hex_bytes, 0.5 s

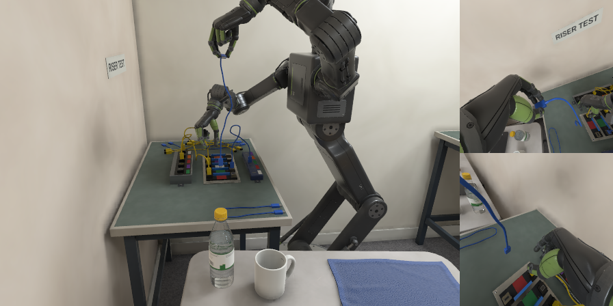R -78 391 1134, 21 94 -28, -81 1 -58, 16, tips 15 25 124, 16 68 125, 6 44 74, -10 40 66, -21 39 59. L -23 45 995, -13 97 19, 97 8 24, 12, tips 14 -31 125, 25 -57 126, 6 -59 125, -10 -43 56, -22 -42 51. Base. Camera 553, 0 35 94, 100 1 0

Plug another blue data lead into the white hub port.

800800800800800800D44800800800800800800800800800800800800800800800800800800800800800FFF800800800800800800800800800800800800800800800800800800
